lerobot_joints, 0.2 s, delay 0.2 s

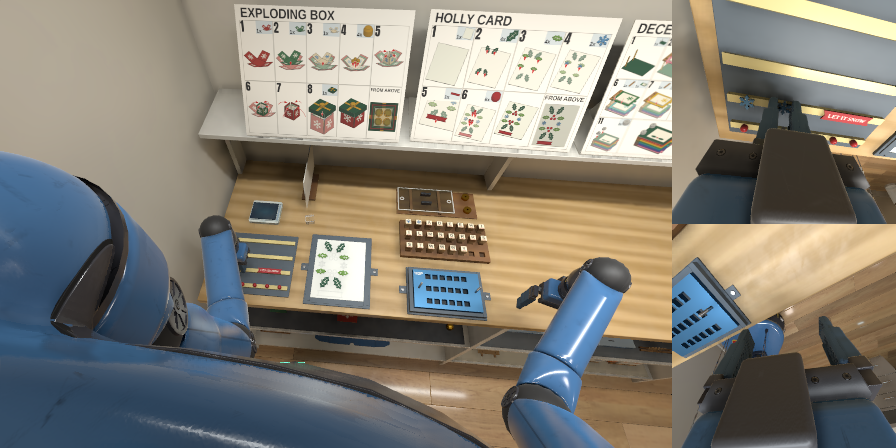R joints 19 18 79 0 -97 -19, 521 -367 117, 0 0 -100, 0 -100 0, 94. L joints 42 2 82 0 -85 -24, 350 461 21, 0 0 -100, 31 -95 0, 19. Torso joints 814. Base. Head 23 58. Camera 94 27 919, 49 21 -85, 39 -92 0
{"right_j1.pos": 19.0, "right_j2.pos": 17.9, "right_j3.pos": 79.1, "right_j4.pos": 0.0, "right_j5.pos": -97.1, "right_j6.pos": -19.0, "right_grip.pos": 100, "left_j1.pos": 42.2, "left_j2.pos": 2.3, "left_j3.pos": 82.5, "left_j4.pos": -0.1, "left_j5.pos": -84.7, "left_j6.pos": -24.4, "left_grip.pos": 20, "t1.pos": 813.6, "forward.pos": 0.0, "left.pos": 0.0, "turn_left.pos": 0.0, "pan.pos": 22.8, "tilt.pos": 57.9}

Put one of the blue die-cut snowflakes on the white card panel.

{"right_j1.pos": 19.0, "right_j2.pos": 18.0, "right_j3.pos": 79.0, "right_j4.pos": 0.0, "right_j5.pos": -97.0, "right_j6.pos": -19.0, "right_grip.pos": 100, "left_j1.pos": 40.3, "left_j2.pos": 1.2, "left_j3.pos": 87.0, "left_j4.pos": -0.2, "left_j5.pos": -88.0, "left_j6.pos": -22.5, "left_grip.pos": 0, "t1.pos": 813.6, "forward.pos": -0.1, "left.pos": 0.0, "turn_left.pos": 0.0, "pan.pos": 22.8, "tilt.pos": 57.9}
